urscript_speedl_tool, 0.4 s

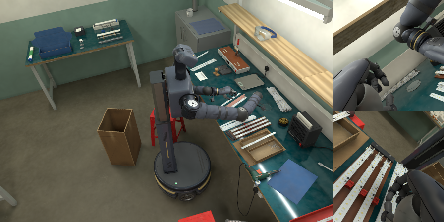R 447 1500 1370, 0 100 0, -92 0 -40, 0, tips 18 38 106, 20 52 108, 6 44 68, -10 41 61, -21 40 55. L 401 1401 1537, 70 71 -3, -71 70 4, 8, tips 17 -31 107, 18 -63 108, 7 -44 74, -10 -40 66, -21 -39 59. Base. Camera 2293, -7 70 71, 100 10 0

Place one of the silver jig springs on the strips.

speedl(in_tool([0.016, 0.000, 0.010, 0.00, 0.00, 0.00]), a=5) # right
rq_move(255) # right
set_thumb([0.000, 0.000, 0.000]) # right
set_index([0.000, 0.000, 0.000]) # right
set_middle([0.000, 0.000, 0.000]) # right
set_ring([0.000, 0.000, 0.000]) # right
set_little([0.000, 0.000, 0.000]) # right
speedl(in_tool([0.000, 0.000, 0.000, 0.00, 0.00, 0.00]), a=5) # left
rq_move(234) # left
set_thumb([0.000, 0.000, 0.000]) # left
set_index([0.000, 0.000, 0.000]) # left
set_middle([0.000, 0.000, 0.000]) # left
set_ring([0.000, 0.000, 0.000]) # left
set_little([0.000, 0.000, 0.000]) # left
set_base([0.000, 0.000, 0.000])
